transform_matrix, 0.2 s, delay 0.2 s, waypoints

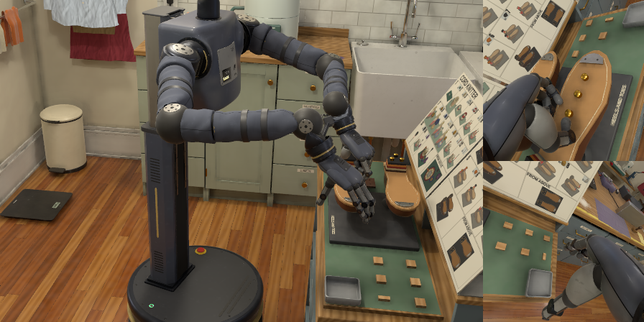R 633 -438 229, 0 0 -100, 100 -5 0, 96, tips 15 -12 123, 21 106 124, 4 106 125, -13 107 122, -28 104 102. L 586 -127 146, 0 0 -100, -92 39 0, 13, tips 17 -27 106, 17 -67 108, 6 -44 72, -10 -39 63, -21 -38 56. Base. Camera 877 -1618 923, -36 82 -44, 91 41 3
right matrix: 0.048 0.999 0.000 0.633 0.999 -0.048 0.001 -0.438 0.001 0.000 -1.000 0.229; gripper: 0.096; thumb: 0.015 -0.012 0.123; index: 0.021 0.106 0.124; middle: 0.004 0.106 0.125; ring: -0.013 0.107 0.122; little: -0.028 0.104 0.102
left matrix: -0.388 -0.922 -0.001 0.586 -0.921 0.388 -0.002 -0.127 0.003 0.000 -1.000 0.146; gripper: 0.013; thumb: 0.017 -0.027 0.106; index: 0.017 -0.067 0.108; middle: 0.006 -0.044 0.072; ring: -0.010 -0.039 0.063; little: -0.021 -0.038 0.056
base: 0.000 0.000 0.000

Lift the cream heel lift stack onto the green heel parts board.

right matrix: 0.048 0.999 0.000 0.632 0.999 -0.048 0.001 -0.439 0.001 0.000 -1.000 0.229
left matrix: -0.226 -0.974 -0.001 0.579 -0.974 0.226 -0.004 -0.107 0.004 0.000 -1.000 0.180; gripper: 0.014; index: 0.018 -0.067 0.109; middle: 0.007 -0.044 0.074; ring: -0.010 -0.039 0.064; little: -0.021 -0.038 0.058
base: 0.000 0.000 -0.001
